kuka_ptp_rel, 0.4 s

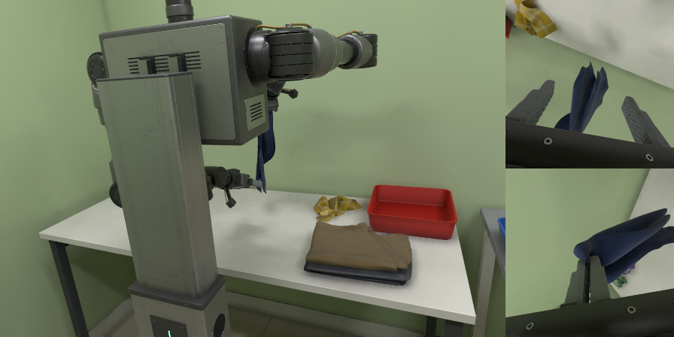R joints 89 21 -90 122 -59 -53 53, 564 -1 451, 72 45 -53, -45 -28 -85, 4. L joints 4 13 -75 109 66 -36 -172, 420 35 178, 87 -19 -45, 12 98 -19, 90. Torso joints 932. Base. Camera -715 -499 636, 87 39 -30, 39 -92 -8

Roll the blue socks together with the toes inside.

R: PTP_REL {A1 -0.29, A2 -0.06, A3 0.07, A4 -0.68, A5 0.61, A6 0.23, A7 -0.94}
R: GRIP(1.9)
L: PTP_REL {A1 0.21, A2 0.16, A3 0.21, A4 -0.27, A5 -0.53, A6 -0.25, A7 0.66}
